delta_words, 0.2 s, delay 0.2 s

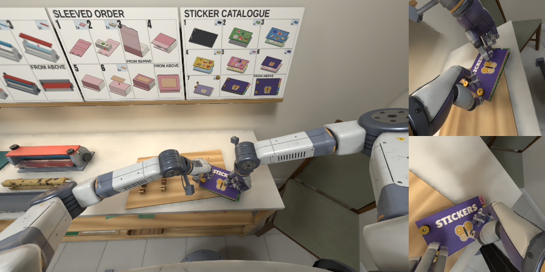R 108 572 269, -56 82 -10, 81 57 15, 13, tips 15 33 124, 24 61 125, 6 61 126, -10 40 66, -21 39 59. L -6 570 290, 3 100 2, -87 4 -49, 24, tips 15 -28 124, 24 -68 125, 6 -68 125, -10 -40 66, -21 -39 59. Base. Head -3 45. Camera 622, 0 71 70, 100 0 0

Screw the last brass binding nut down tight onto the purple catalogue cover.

R down 6 near 1 tipleft 1 open 8t500500500i500504501m500510502r500500500l500500500 L down 9 tipaway 0 open 2t500503500i500500500m500500500r500500500l500501500 B500500500
